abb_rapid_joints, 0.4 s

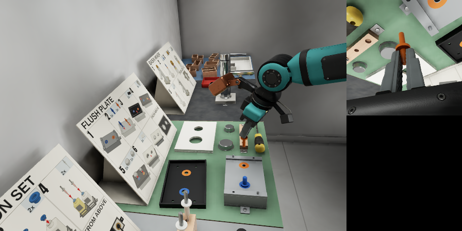R joints 48 -3 110 0 51 0, 491 -472 117, 26 -29 -92, 74 68 0, 7. Camera 772 187 552, -8 -89 -45, -98 15 -10
MoveAbsJ [47.6,-3.3,109.7,-0.1,50.6,-0.3], vmax, fine, tool0;
g_MoveTo 7.5;

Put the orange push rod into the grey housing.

MoveAbsJ [42.0,-5.7,113.6,0.2,49.0,0.2], vmax, fine, tool0;
g_MoveTo 0.5;
